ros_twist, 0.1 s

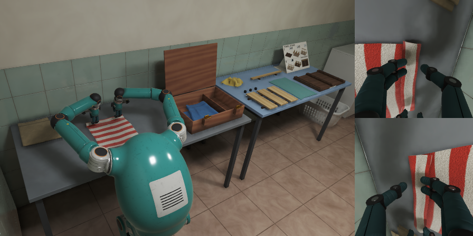R 665 -83 64, 43 -1 -90, -90 1 -43, 28, tips 0 -23 146, 12 22 147, -12 22 147. L 662 86 61, 42 1 -91, 91 0 42, 27, tips 0 23 145, 12 -22 146, -12 -22 146. Base. Camera -911 523 1153, 67 -49 -55, -55 -83 8

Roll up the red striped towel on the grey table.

right_twist: {linear: {x: 0.014, y: -0.007, z: -0.004}, angular: {x: -0.02, y: 0.25, z: 0.00}}
right_gripper: {position: 0.028}
right_thumb: {thumb_x: 0.000, thumb_y: 0.000, thumb_z: 0.000}
right_index: {index_x: 0.000, index_y: 0.000, index_z: 0.000}
right_middle: {middle_x: 0.000, middle_y: 0.000, middle_z: 0.000}
left_twist: {linear: {x: 0.017, y: 0.000, z: -0.006}, angular: {x: -0.02, y: 0.25, z: 0.01}}
left_gripper: {position: 0.028}
left_thumb: {thumb_x: 0.000, thumb_y: 0.000, thumb_z: 0.000}
left_index: {index_x: 0.000, index_y: 0.000, index_z: 0.000}
left_middle: {middle_x: 0.000, middle_y: 0.000, middle_z: 0.000}
cmd_vel: {linear: {x: 0.000, y: 0.000}, angular: {z: 0.00}}
